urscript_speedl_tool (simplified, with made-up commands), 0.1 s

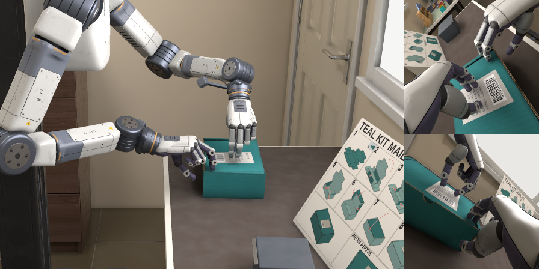R 21 651 1475, 57 82 1, 82 -57 2, 44, tips 15 17 124, 24 76 125, 7 77 125, -10 40 66, -21 39 59. L 108 624 1555, 0 100 -3, -6 3 100, 26, tips 15 -26 125, 24 -67 126, 6 -67 126, -10 -40 66, -21 -39 59. Base. Camera 720, 1 35 94, 100 -3 0

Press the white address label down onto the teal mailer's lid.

right: speedl(in_tool([-0.002, -0.020, 0.024, 0.00, 0.00, 0.00]), a=5)
right: rq_move(138)
right: set_thumb([0.000, 0.000, 0.000])
right: set_index([0.000, 0.000, 0.000])
right: set_middle([0.000, 0.000, 0.000])
right: set_ring([0.000, 0.000, 0.000])
right: set_little([0.000, 0.000, 0.000])
left: speedl(in_tool([0.012, 0.006, 0.023, 0.00, 0.00, 0.00]), a=5)
left: rq_move(187)
left: set_thumb([0.000, 0.000, 0.000])
left: set_index([0.000, 0.000, 0.000])
left: set_middle([0.000, 0.000, 0.000])
left: set_ring([0.000, 0.000, 0.000])
left: set_little([0.000, 0.000, 0.000])
set_base([0.000, 0.000, 0.00])
